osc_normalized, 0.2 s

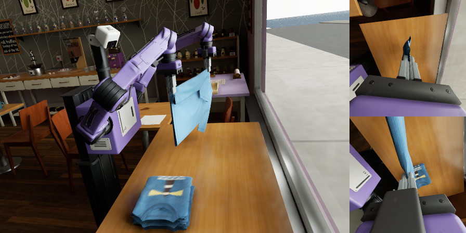R 402 -95 1191, 0 0 -100, 96 -28 0, 5. L 523 321 1192, 0 0 -100, 96 -28 0, 4. Base. Camera 643 -1049 1444, -23 91 -35, 97 20 -11

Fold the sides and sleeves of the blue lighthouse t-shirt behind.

[0.000, 0.000, 0.000, 0.000, 0.000, 0.000, 1.00, 0.000, 0.000, 0.000, 0.000, 0.000, 0.000, 1.00, 0.000, 0.000, 0.000]
